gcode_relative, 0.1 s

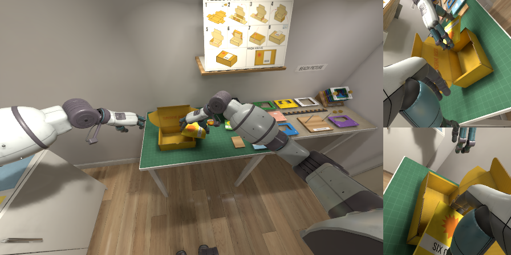R 644 -101 110, 9 -4 -99, 35 94 -1, 119, tips 22 -19 148, 30 136 151, 6 135 153. L 656 230 172, 41 11 -91, -26 96 -1, 54, tips 21 -21 153, 30 -95 155, 6 -95 155. Base. Head -9 49. Camera 166 -12 687, 65 -10 -75, -15 -99 0

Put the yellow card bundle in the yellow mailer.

T1 G91 G1 X4.2 Y22.7 Z-1.3 A-0.1 B0.0 C4.1 S119.0
T2 G91 G1 X0.0 Y0.0 Z0.0 A0.0 B0.0 C0.0 S53.5
